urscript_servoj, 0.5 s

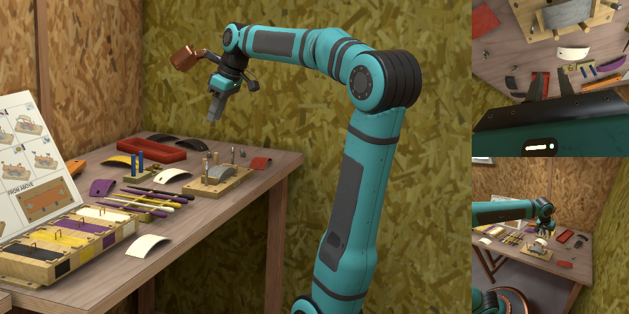R joints 51 -16 109 12 71 -38, 399 -356 169, 32 -9 -94, 27 96 0, 28. Camera 78 1524 590, 13 -95 -27, -99 -14 3
servoj([0.8985, -0.2844, 1.9065, 0.2053, 1.2423, -0.6626])
rq_move(189)

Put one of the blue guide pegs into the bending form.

servoj([0.6048, -0.2824, 2.0036, 0.1261, 0.9420, -0.2719])
